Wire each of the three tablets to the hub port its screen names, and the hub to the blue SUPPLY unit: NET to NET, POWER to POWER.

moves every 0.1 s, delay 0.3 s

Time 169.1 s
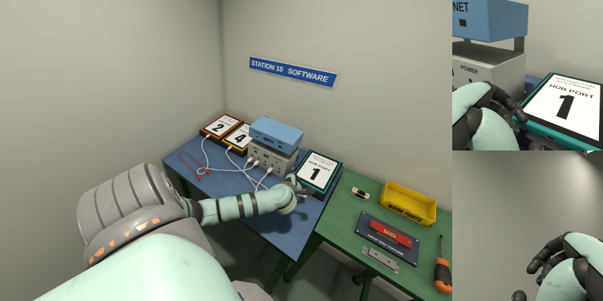C543 R627603253544553572586452483014t514521591i514558591m505536563e585603152 L569652360570570512513503401015t514480590i514441592m505464562e468621317 E555542

hold
hold
L500498500500500501500
L504499500500500504500
L508500501500499507500
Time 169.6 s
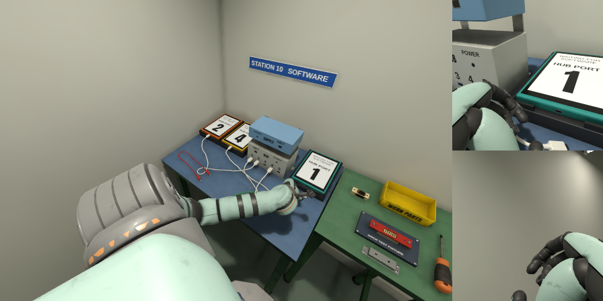C543 R627603253544553572586452483014t514521591i514558591m505536563e585603152 L567655358565575508512500401015t514480590i514441592m505464562e468621318 E555542

L510501501500498511500
L512502501500498515500
L513504501500498517500
L512505500500498517500
L509505500499498515500
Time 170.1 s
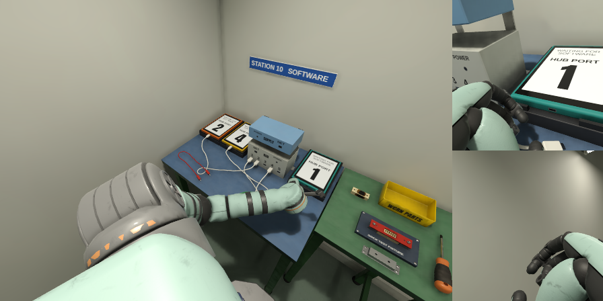C543 R627603253544553572586452483014t514521591i514558591m505536563e585603152 L571656359554584509514502401015t514480590i514441592m505464562e474620320 E555542

L506506501499499513500
L503506501500499510500
L500506500500499506500
L498505500
L496504500500500501500
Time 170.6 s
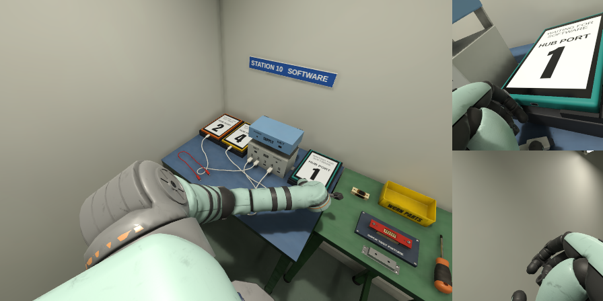C543 R626603253544553572586452483014t514521591i514558591m505536563e584603152 L575661359526596510516506401015t514480590i514441592m505464562e493614323 E555542

L496503500
L496503500
L496504500
L497504500
L498502500
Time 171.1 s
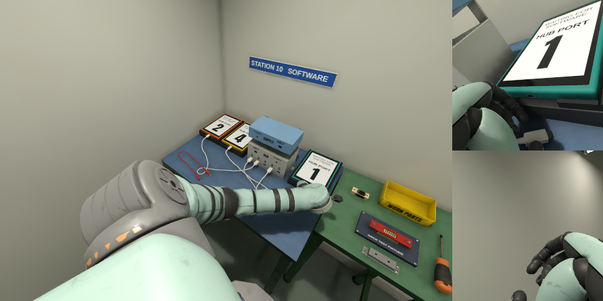C543 R626603253544553572586452483014t514521591i514558591m505536563e584603152 L574665359524597510516506401015t514480590i514441592m505464562e493614322 E555542

hold
hold
Lt500498500i500503500
Lt501496500i501505500
Li501505500
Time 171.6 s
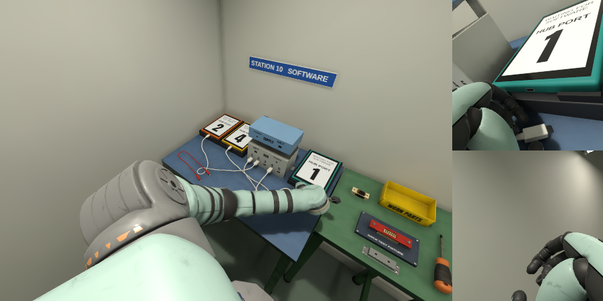C543 R626603253544553572586452483014t514521591i514558591m505536563e584603152 L573666360524597510516506401015t514480590i514441592m505464562e493615322 E555542

Lt500497500i500505500
Lt500498500i500505500
Lt500498500i501505500
Lt500497500i501505500
Lt500497500i501505500
Lt500501500i500501500
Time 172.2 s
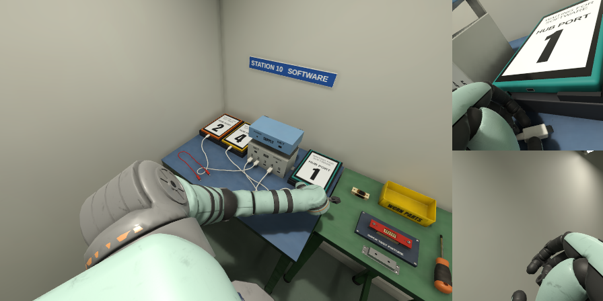C543 R626603253544553572586452483014t514521591i514558591m505536563e584603152 L573666360524597510516506401007t515475591i515449592m506464562e493615322 E555542

Lt501492496i502509495m500500499
Lt502482490i503517488m500500497
Lt503476484i504521482
L499498500i503522482m500500497
L501495500t503476484i504522482m500500497
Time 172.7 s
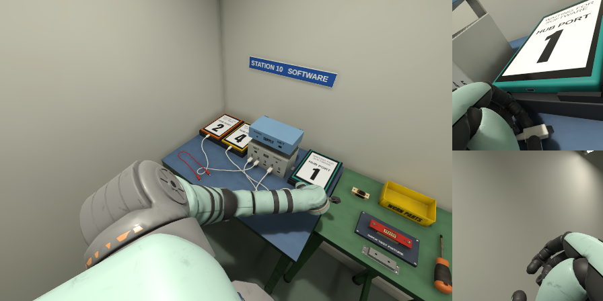C543 R626603253544553572586452483014t514521591i514558591m505536563e584603152 L573666360524597510516506401003t515474590i517453592m506464562e493615322 E555542

L502492499
L501494499m500500497
hold
hold
Lm500500498
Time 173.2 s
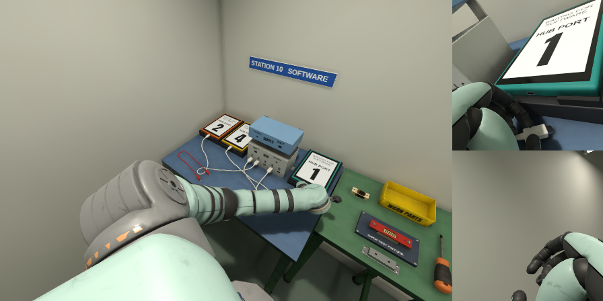C543 R626603253544553572586452483014t514521591i514558591m505536563e584603152 L574664359524597510516506401002t514472591i516452593m506464557e493614322 E555542

hold
L499497500500498499500
L499496500500495498500i505523480m500499499
L499495499500492496500
L499495499501490495500
L499494499501488495500
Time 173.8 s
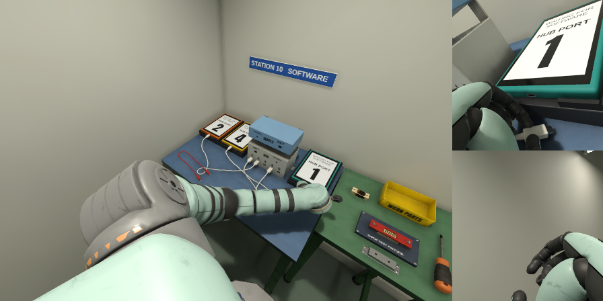C543 R626603253544553572586452483014t514521591i514558591m505536563e584603152 L574664359524597510517506402002t514472591i516452593m506464554e494614322 E555542

L498494499501486494500
L498494498502485494500
L498494498503484494500
L498494498503484494500
L498494497503484494500
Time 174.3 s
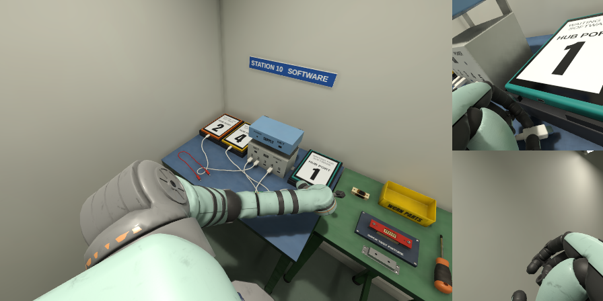C543 R626603253544553572586452483014t514521591i514558591m505536563e584603152 L574662359530594517538505407003t514472591i516452593m506463553e496615320 E555542

L498494497504485494500
L498494497504485494500e511496497
L498494498504484495500e512495498
L498495497504484495500e513495496
L498497497505485495500
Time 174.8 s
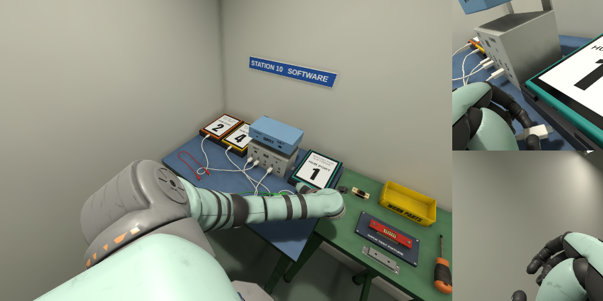C543 R626603253544553572586452483014t514521591i514558591m505536563e584603152 L574659359534588534566503425003t514472591i516452593m506463553e502614317 E555542

L499499499505485496500
L501502500505485496500
L502502501505486497500
L502502502504488497500
L503502503503491498500
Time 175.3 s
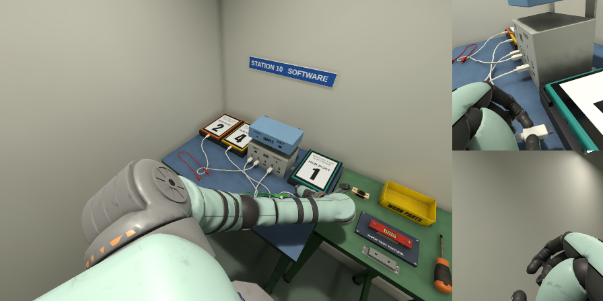C543 R626603253544553572586452483014t514521591i514558591m505536563e584603152 L573658358529581551586502449002t514472591i516452593m506463553e510611313 E555542

L502502504502497499500
L498501505501506499500
L495500505500512499500
L494500506500514500500
L495499505500511500500
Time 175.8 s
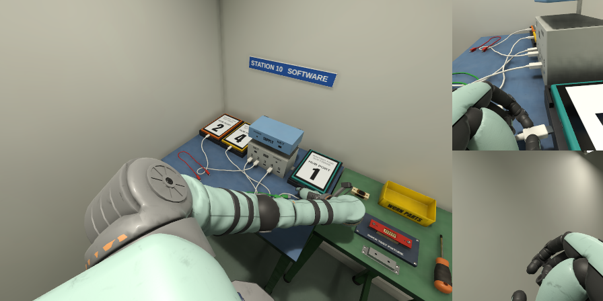C543 R626603253544553572586452483014t514521591i514558591m505536563e584603152 L575659360523576560593501463002t514472591i516452593m506463553e518606310 E555542

L497499502500506500500
hold
hold
hold
hold
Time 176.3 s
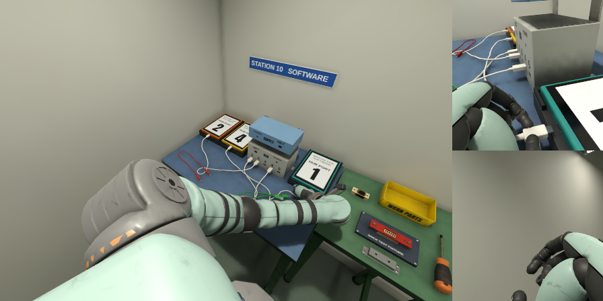C543 R626603253544553572586452483014t514521591i514558591m505536563e585603152 L574660362534576555584501446002t514472591i516452593m506463553e508613313 E555542

hold
hold
L500498502
L502497504
hold
L501498502
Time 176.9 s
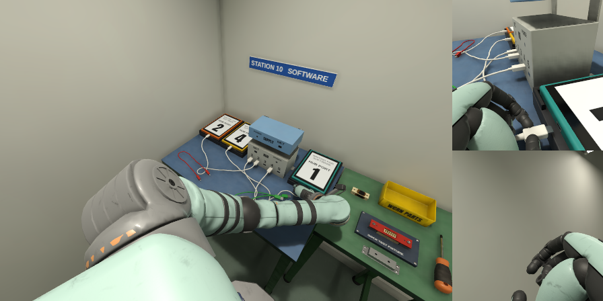C543 R626603253544553572586452483014t514521591i514558591m505536563e584603152 L574660362534576555584501445002t514472591i516452593m506463553e508613313 E555542

L501498502
L500498502
hold
hold
hold
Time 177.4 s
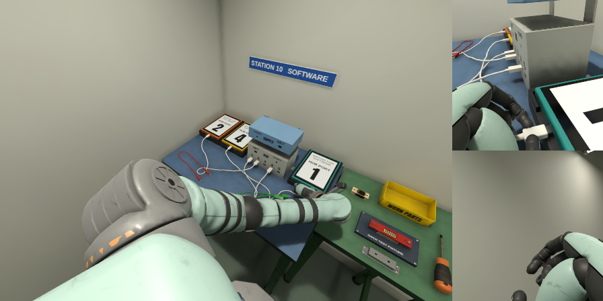C543 R626603253544553572586452483014t514521591i514558591m505536563e584603152 L575660364534576555584501446002t513472591i516452593m506463553e509612313 E555542

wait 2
L500499501
L501499502500499500500t506474480i506525477m500500499
L502498503t506473479i507525476
L503498504
L503499506i507526475
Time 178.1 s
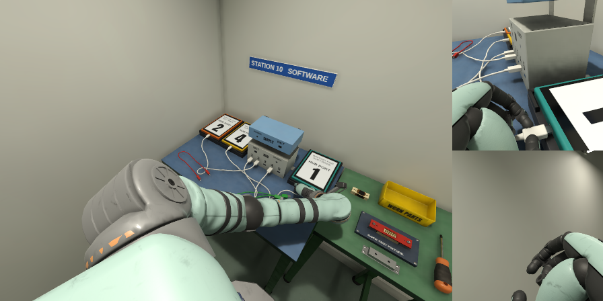C543 R626603253544553572586452483014t514521591i514558591m505536563e584603152 L575660364534576555584501446002t513472591i516452593m506463553e510611313 E555542

L503499506
hold
hold
L501499503
hold
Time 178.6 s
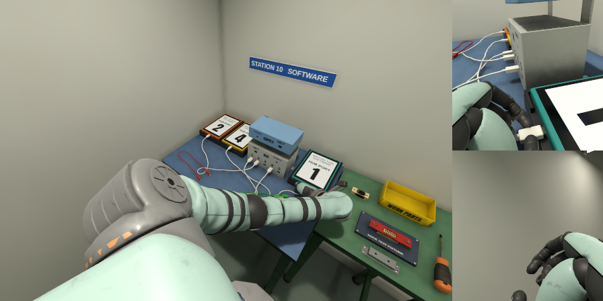C543 R627603253544553572586452483014t514521591i514558591m505536563e585603153 L576660366534576555584501446002t512472591i515452593m506463553e512610314 E555542

hold
hold
hold
hold
L501498503499500501500
L502498503499499501500
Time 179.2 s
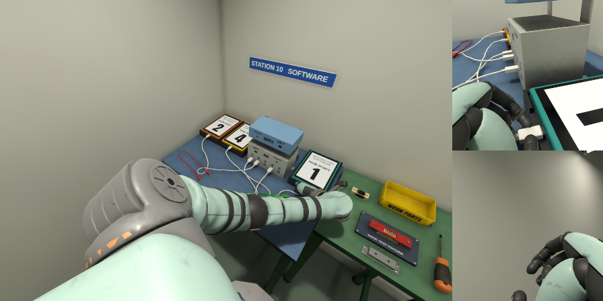C543 R627603253544553572586452483014t514521591i514558591m505536563e585603153 L577660366534576555584501446002t512472590i515451593m506463553e512610314 E555542

L503499504
L503499505
hold
hold
L500498502t506479486i505522482
L499498501t502492496i502509495
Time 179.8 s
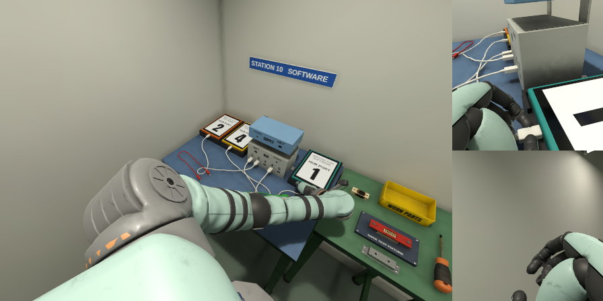C543 R627603253544553572586452483014t514521591i514558591m505536563e585603153 L577660366533577555585502447002t512471590i515451593m506463553e514608314 E555542

Lt500501500i500499500
hold
Lt500502500i499497500
L498499499t500503500i499497500
L495499496499504500500t500506500i499494499m500500502
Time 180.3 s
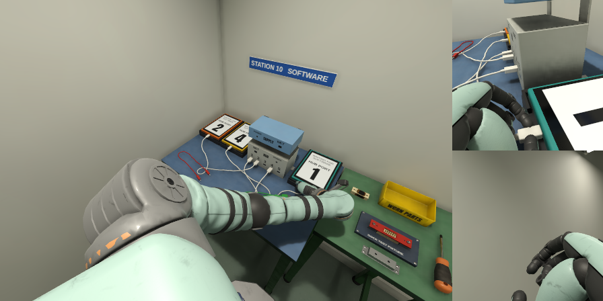C543 R626603253544553572586452483014t514521591i514558591m505536563e584603152 L577660366533577555585502447004t512473590i516450593m506463553e513609313 E555542

L492499493498508500500t501504500m500501505
L490499492498509500500t502501500i500497499m500500505e476512505
L491499492498509501500m500500505e479509505
L494501495m500500505
Li500501500
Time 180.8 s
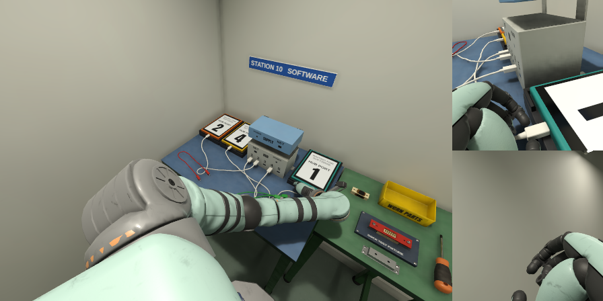C543 R626603253544553572586452483014t514521591i514558591m505536563e584603152 L575660364537578550580501441011t512478590i514445592m506463556e508612314 E555542

L500500500m500500503
hold
hold
hold
Lt500502500i499497499
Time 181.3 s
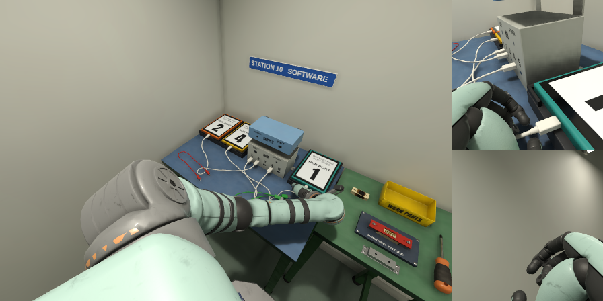C543 R626603253544553572586452483014t514521591i514558591m505536563e584603152 L573661362539579547577501436010t514477590i515445592m506463562e503614315 E555542

hold
Li500498500
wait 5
L497495498
L495488495
L492481493
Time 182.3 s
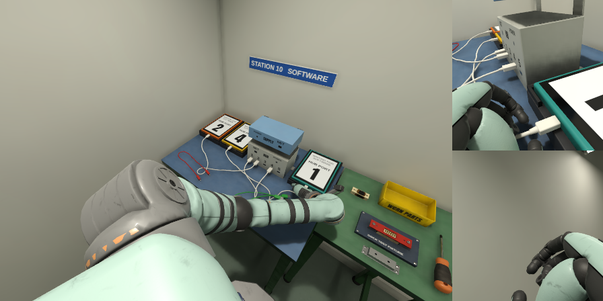C543 R626603253544553572586452483014t514521591i514558591m505536563e584603152 L574661362539579547577500436013t514478590i514443592m506463562e503614315 E555542

L491476491
L492471491
L492468492500500500500e492498511
L493469493e495496511
L495473495500500500500e498496508
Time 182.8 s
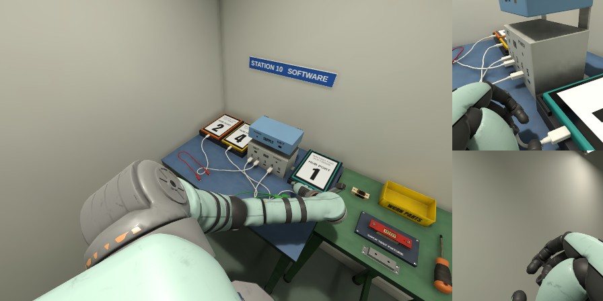C543 R626603253544553572586452483014t514521591i514558591m505536563e584603152 L570652358539579547577500436013t514478590i514443592m506463562e497616317 E555542

L498481497e501496505
L499492499
L499497500
hold
hold
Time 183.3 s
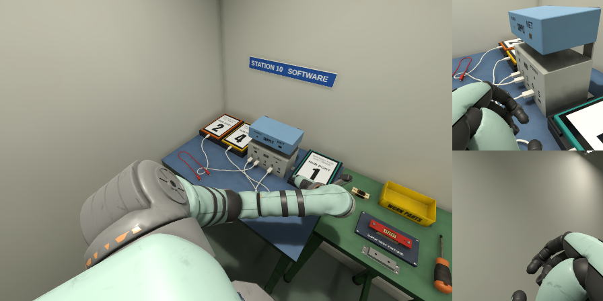C543 R626603253544553572586452483014t514521591i514558591m505536563e584603152 L568639356540579547576500435013t514478590i514443592m506463562e496614321 E555542

L498498501501500500500
L496495506505499498500
L493488515511499496500e493503501
L488479524519498495500e487505500
L483470529526498493500e483506501
L481461530533499491500e478506501
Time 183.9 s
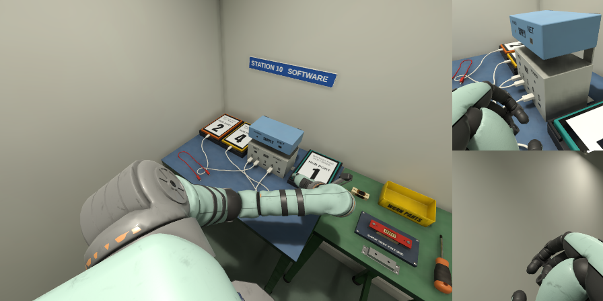C543 R626603253544553572586452483014t514521591i514558591m505536563e584603152 L567637358541576551577502436013t514478590i514443592m506463562e494615321 E555542

L482453527537502489500e476506501
L486448520539506489500e475505501
L492449510538511489500e476504500
L500453501536517489500e477502500
L507459492533524491500e477501501
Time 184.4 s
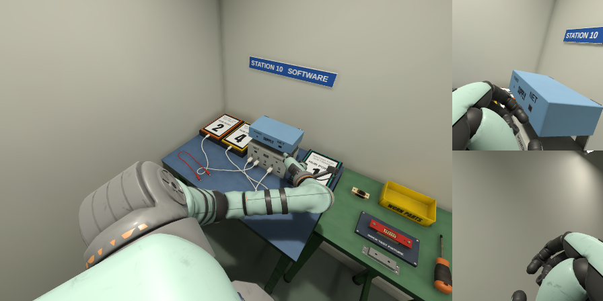C543 R626603253544553572586452483014t514521591i514558591m505536563e584603152 L560619373548536580579522443013t514478590i514443592m506463562e485617322 E555542

L512469484529529495500e476501501
L516480476525534500500e476501500
L517494471519537506500e475500500
L516510470512537512500e474498500
L514526471505536519500e474497501
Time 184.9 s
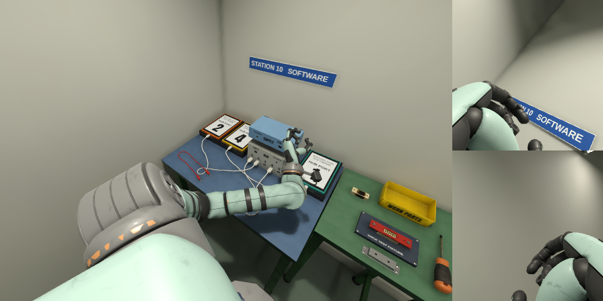C543 R627603253544553572586452483014t514521591i514558591m505536563e584603152 L563594371577478560562547438013t514478590i514443592m506463562e472619322 E555542

L509540475498532525500e474496501
L500551482493526529500e475496500
L492558490489519532500e476495500
L483561497487511534500e477494500
L475559504486504533500e479494499
